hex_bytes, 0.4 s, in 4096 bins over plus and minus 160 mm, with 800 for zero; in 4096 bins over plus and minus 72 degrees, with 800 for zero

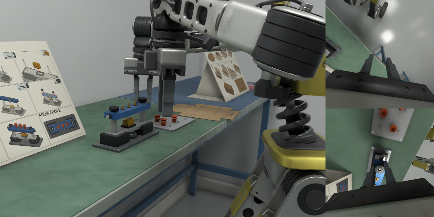R -49 220 1105, 0 100 0, 100 0 -2, 24. L 14 164 734, 0 100 0, 17 0 -99, 36. Base. Camera 331, 1 22 98, 100 -5 0

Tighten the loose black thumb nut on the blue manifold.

800800800800800806A48800800800800800800AC9800800800
